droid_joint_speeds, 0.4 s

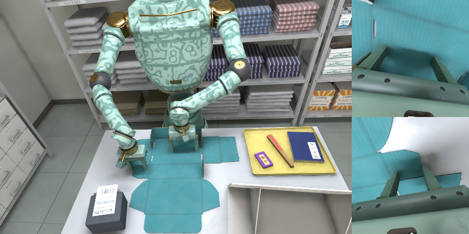R joints 66 17 -76 52 94 -90 61, 565 -163 14, -1 5 -100, -1 -100 -5, 51. L joints 72 13 -97 78 89 -85 96, 474 35 16, 10 0 -100, 0 -100 0, 100. Torso joints 381. Base. Camera 1160 120 827, -74 -11 -66, -4 99 -11

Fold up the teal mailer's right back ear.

[0.03, 0.06, 0.02, 0.14, 0.06, -0.08, 0.10, 0.55, 0.00, 0.00, 0.00, 0.01, 0.00, 0.00, 0.00, 0.09, 0.000, 0.000, 0.000, 0.000]
